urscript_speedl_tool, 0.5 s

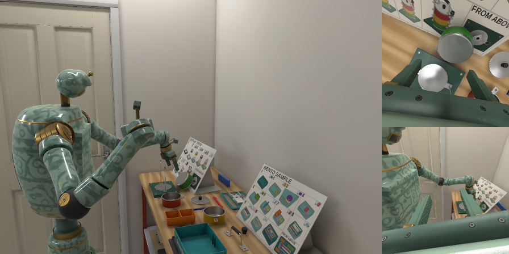R -219 181 1052, -28 7 96, 93 -23 29, 58. L -112 536 1636, 28 94 21, 54 2 -84, 94. Base. Camera 1539, 0 17 98, 100 0 0

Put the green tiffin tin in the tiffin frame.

speedl(in_tool([0.001, 0.001, 0.000, 0.00, 0.00, 0.00]), a=5) # right
rq_move(181) # right
speedl(in_tool([0.050, 0.031, 0.117, -0.10, -0.04, 0.19]), a=5) # left
rq_move(1) # left
set_base([0.000, 0.000, 0.000])
